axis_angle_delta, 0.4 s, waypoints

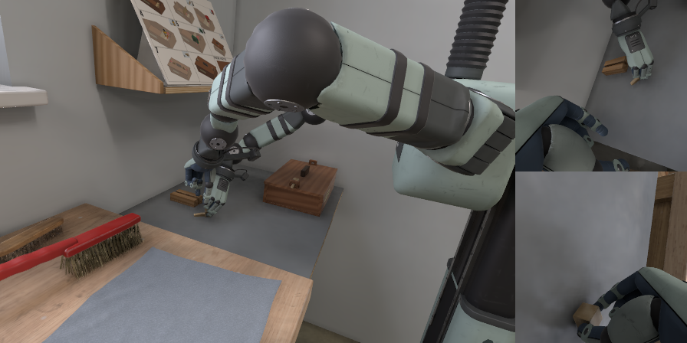R 621 -31 819, 52 10 -85, -54 81 -23, 7, tips 13 25 104, 13 52 105, 6 36 62, -8 34 54. L 526 167 971, 1 -1 -100, -82 58 -1, 20, tips 13 -17 104, 13 -62 105, 5 -36 62, -8 -34 56. Base. Camera 192 710 1259, 33 -89 -32, -92 -38 10

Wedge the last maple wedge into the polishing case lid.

right position: -0.2 -0.6 3.2; rotation: -0.02 0.05 -1.00 1.7; gripper: 0.0; thumb: 0.6 4.1 -2.4; index: 0.9 -3.7 -2.5; middle: 0.0 0.0 -0.4; ring: 0.0 0.0 -0.4
left gripper: 2.0; thumb: 0.0 0.0 0.0; index: -0.1 -0.1 0.0; middle: 0.0 0.0 -0.1; ring: 0.0 0.0 0.0
base: 0.0 0.0 0.0
